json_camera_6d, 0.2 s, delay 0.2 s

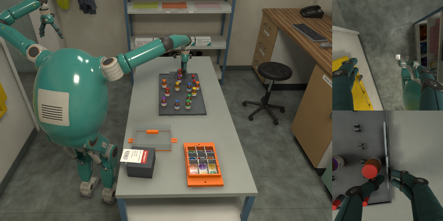R 129 -287 1833, 0 74 67, -1 -67 74, 14, tips 0 -16 145, 12 15 147, -12 15 146. L -786 -514 1745, 0 80 61, 97 14 -19, 126, tips 0 75 145, 12 -74 147, -12 -74 147. Base. Camera 1772, 0 -80 -61
{"right": {"position": [0.129, -0.287, 1.833], "rotation": [-1.000, 0.006, -0.012, -0.013, -0.671, 0.742], "gripper": 0.014, "thumb": [0.000, -0.016, 0.145], "index": [0.012, 0.015, 0.147], "middle": [-0.012, 0.015, 0.146]}, "left": {"position": [-0.786, -0.514, 1.745], "rotation": [0.238, -0.588, 0.773, 0.971, 0.142, -0.191], "gripper": 0.126, "thumb": [0.000, 0.075, 0.145], "index": [0.012, -0.074, 0.147], "middle": [-0.012, -0.074, 0.147]}, "base": [0.000, 0.000, 0.000]}

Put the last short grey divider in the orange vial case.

{"right": {"position": [0.130, -0.287, 1.833], "rotation": [-1.000, 0.007, -0.012, -0.013, -0.672, 0.741], "gripper": 0.005, "thumb": [0.000, -0.011, 0.145], "index": [0.012, 0.010, 0.147], "middle": [-0.012, 0.011, 0.146]}, "left": {"position": [-0.786, -0.514, 1.745], "rotation": [0.238, -0.588, 0.773, 0.971, 0.142, -0.191], "gripper": 0.126, "thumb": [0.000, 0.075, 0.145], "index": [0.012, -0.074, 0.147], "middle": [-0.012, -0.074, 0.147]}, "base": [0.000, 0.000, 0.000]}
